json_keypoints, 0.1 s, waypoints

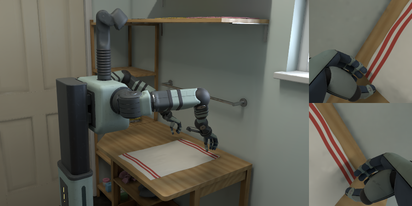R 612 -145 64, 2 -2 -100, 98 19 2, 25, tips 13 21 105, 18 58 105, 4 59 105, -11 58 102. L 609 151 70, 3 0 -100, -98 19 -3, 25, tips 12 -21 105, 18 -58 106, 3 -58 105, -10 -58 102. Base. Camera -533 -1246 726, 55 79 -25, 82 -57 1
{"right": {"points": [608.5, -142.5, 184.2, 589.5, -149.5, 63.8, 633.5, -141.2, 64.7], "thumb": [12.8, 20.8, 104.6], "index": [17.5, 57.8, 105.4], "middle": [3.6, 58.6, 104.9], "ring": [-10.5, 58.3, 102.1]}, "left": {"points": [606.0, 150.7, 189.5, 587.5, 155.2, 68.9, 631.4, 146.7, 70.2], "thumb": [12.5, -20.6, 104.8], "index": [17.5, -58.0, 105.5], "middle": [3.4, -58.0, 105.3], "ring": [-10.4, -58.5, 102.0]}, "base": [0.0, 0.0, 0.000]}

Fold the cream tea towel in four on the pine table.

{"right": {"points": [653.2, -143.6, 170.7, 632.6, -150.3, 50.6, 675.9, -142.2, 50.8], "thumb": [12.7, 21.0, 104.6], "index": [17.6, 58.6, 105.4], "middle": [3.7, 58.7, 104.8], "ring": [-10.5, 58.2, 102.1]}, "left": {"points": [650.0, 150.1, 175.9, 629.3, 154.8, 55.6, 673.8, 146.6, 56.1], "thumb": [12.3, -21.2, 104.7], "index": [17.6, -58.2, 105.5], "middle": [3.4, -57.9, 105.4], "ring": [-10.4, -58.4, 102.0]}, "base": [-0.1, 0.0, 0.000]}
